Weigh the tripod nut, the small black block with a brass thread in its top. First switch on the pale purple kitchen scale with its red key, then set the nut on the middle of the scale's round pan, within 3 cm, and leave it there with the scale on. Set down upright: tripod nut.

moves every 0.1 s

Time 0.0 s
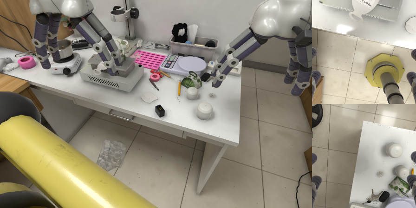C545 R578579356500600500401500516202t529383735i529616735m471616735r471384735e646515262 L438573374500600500599500484202t529617735i529383734m471383734r471617734e328500332

hold
Lt500488505i500507503m500507503r500493503
Lt500441516i500522509m500522509r500478509
Lt500391511i500572516m500572516r500428516
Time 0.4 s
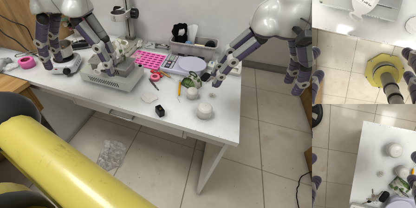C545 R578579356500600500401500516202t529383735i529616735m471616735r471384735e646515262 L438573374500600500599500484159t529581747i529396740m471396740r471604740e328500332

Lt500358483i500587512m500587512r500413512
Lt500380462i500582503m500582503r500418503
Lt500432467i500543498m500543498r500457498
Lt500467478i500514499m500510499r500490499
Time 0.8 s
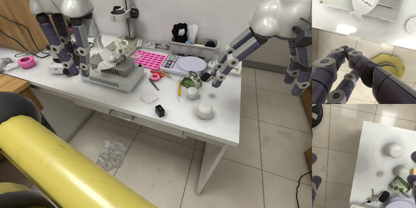C545 R578579356500600500401500516202t529383735i529616735m471616735r471384735e646515262 L438573374500600500599500484000t529470733i529453752m471483749r471517749e328500332

Lt498474482i500526497m500499499r500501499
Lt492488490i500543482m500505488r500495488
Lt481513499i500544456m500515459r500485459
Lt475532503i500530431m500502435r500498435
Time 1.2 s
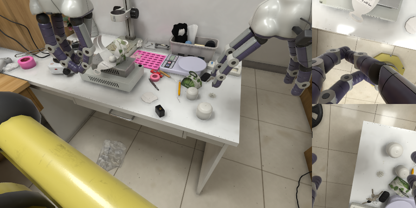C545 R578579356500600500401500516202t529383735i529616735m471616735r471384735e646515262 L438573374500600500599500484000t518473730i529461738m471490726r471510726e328500332

Lt479530503i500524435m500495442r500505442
Lt493515500i500505458m500492461r500508461
Lt495508498i500494485m500496489r500504489
Lt496504499i500497493m500496494r500504494
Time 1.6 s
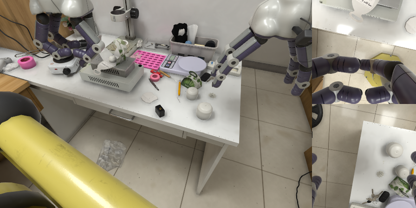C545 R578579356500600500401500516202t529383735i529616735m471616735r471384735e646515262 L438573374500600500599500484000t502501733i529480678m471483677r471517677e328500332

Rt500501500i500499500m500499500r500501500 Lt497503501i500500495
Rt500512500i500488500m500488500r500512500 L504500504
L511499510501500500500t499503502i500501499m500500499r500500499
Rt500510499i500489499m500489499r500511499 L520499517t500499500i500501499
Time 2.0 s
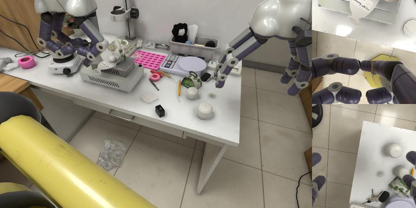C545 R578579356500600500401500516184t529395735i529605735m471605735r471395735e646515262 L441573377500600500599500484000t499504735i529481675m471482673r471518673e330498333

Rt500506499i500490499m500490499r500510499 L526499523501500499500i500501499
Rt500505500i500489500m500489500r500511500 L532499529i500501499
Rt500506500i500488500m500488500r500512500 L536498534502500498500t500499501i500501499
Rt500508500i500488500m500488500r500512500 L540497537t500500501
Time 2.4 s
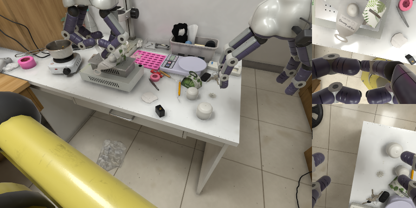C545 R578579356500600500401500516163t529402734i529591735m471591735r471409735e646515262 L455572390500600500599500484000t500500735i529482673m471482673r471518673e345487339

Rt500508500i500488500m500488500r500512500 L540498537503500498500
Rt500508500i500488500m500488500r500512500 L540498537
Rt500508500i500488500m500488500r500512500 L541498537e539491518
Rt500509500i500488500m500488500r500512500 L541498538504500498500e539494518
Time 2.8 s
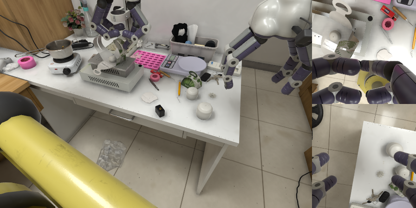C545 R578579356500600500401501516138t529413734i529577734m471577734r471423734e646514262 L473571406500600501599500484000t500500735i529482673m471482673r471518673e366479348

Rt500510500i500488500m500488500r500512500 L540498537504500498500
Rt500510500i500488500m500488500r500512500 L540497537
Rt500510500i500488500m500488500r500512500 L540498537504500497500e535507521
Rt500510500i500488500m500488500r500512500 L540501537e531518527
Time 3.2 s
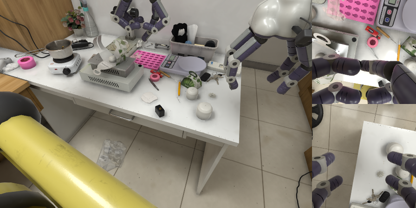C545 R578579356500600500401501516110t529426734i529562734m471562734r471438734e646514262 L490571422501600503599499483000t500500735i529482673m471482673r471518673e386479357

Rt500510500i500488500m500488500r500512500 L539504538e530527531
Rt500512500i500488500m500488500r500512500 L539510536503500498500e530532532
Rt500512500i500488500m500488500r500512500 L538518535504499498500e532527526
Rt500512500i500488500m500488500r500512500 L534528532
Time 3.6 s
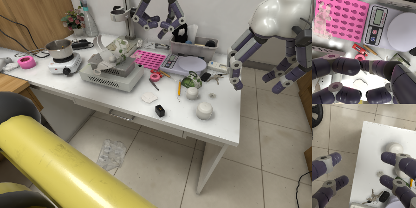C545 R578579356501600500401501516081t529441734i529548735m471548735r471452735e646514262 L507576437502600505599498484000t500500735i529482673m471482673r471518673e402491370

Rt500512500i500488500m500488500r500512500 L529534526504500498500
Rt500512500i500495500m500495500r500505500 L520537519
Rt500512500i500495500m500495500r500505500 L512535513504500498500e503516510
Rt500512500i500497500m500497500r500503500 L508528508
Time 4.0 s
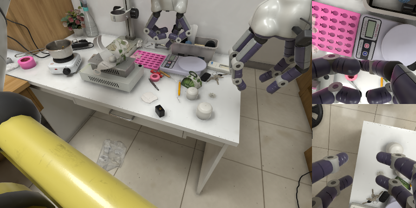C545 R578579356500600500401500516057t529456734i529539734m471539734r471461734e646515262 L515592444503600507599498484000t500500735i529482673m471482673r471518673e413498376

Rt500502499i500494499m500494499r500506499 L504521505503500497500
Rt500511497i500480495m500480495r500520495 L502512503
Rt500504499i500495499m500495499r500505499 L499505501
Rt500515497i500485495m500485495r500515495
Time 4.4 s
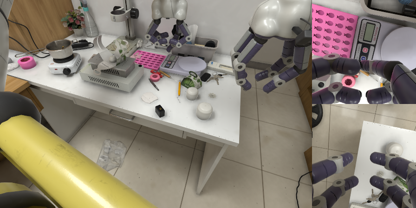C545 R578579356500600500401500516036t529465733i529527732m471527732r471473732e646515262 L516596446505600509599497483000t500500735i529482673m471482673r471518673e412501377

Rt500498502i500511503m500511503r500489503
L500500500
L501504501
L502511503
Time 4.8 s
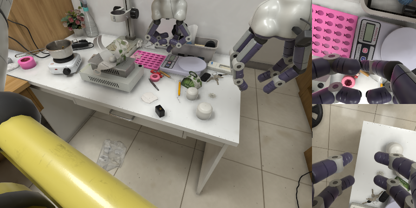C545 R578579356500600500401500516046t529464734i529536734m471536734r471464734e646515262 L516597446505599509599496484000t500500735i529482673m471482673r471518673e411501378

L503519506e504511506
L504526508e504516508
L503526507e503514507
L503523505501500500500e502511505
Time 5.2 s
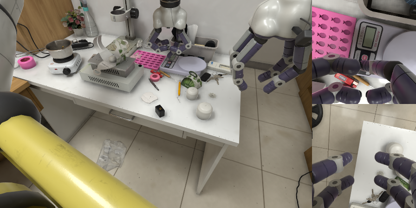C545 R578579356500600500401500516047t529463734i529536734m471536734r471464734e646515262 L518609449505600509599497484000t500500735i529482673m471482673r471518673e414507381

L502516503e500507503
L501512501
L500507501
hold
